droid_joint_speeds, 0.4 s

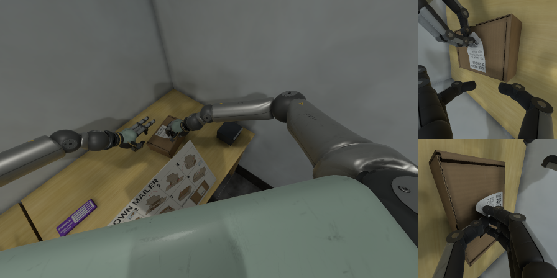R joints 69 21 -101 85 -22 -18 83, 605 99 892, 40 58 -71, 42 58 70, 0, tips 0 -6 144, 23 1 145, 0 8 147, -23 2 145. L joints 65 66 -92 108 -29 -10 76, 570 229 926, 46 -44 -77, -56 52 -64, 36, tips 0 28 129, 23 -103 129, 0 -26 131, -23 -99 132. Torso joints 825. Base. Head -12 58. Camera 123 -12 1537, 52 -11 -85, -21 -98 0

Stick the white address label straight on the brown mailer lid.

[0.00, 0.00, 0.00, 0.00, 0.00, 0.00, 0.00, 1.00, 0.000, 0.000, 0.000, 0.000, 0.000, 0.000, 0.000, 0.000, 0.000, 0.000, 0.000, 0.000, 0.08, -0.49, -0.05, -0.50, 0.05, 0.07, 0.02, 0.71, 0.000, 0.000, 0.000, 0.000, 0.000, 0.000, 0.000, 0.000, 0.000, 0.000, 0.000, 0.000, 0.002, 0.000, 0.000, 0.000, 0.00, 0.00]
